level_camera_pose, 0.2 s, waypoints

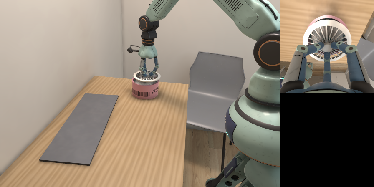R 40 476 1136, -1 100 1, 62 0 79, 22, tips 0 -19 146, 17 10 146, -16 9 146. Base. Camera 598, 0 46 89, 100 -1 0
R510619534499600501562500579022t500500500i500500500m500500500 B500500500

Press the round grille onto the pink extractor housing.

R510619534499600501562500579007t500510496i488494494m512493494
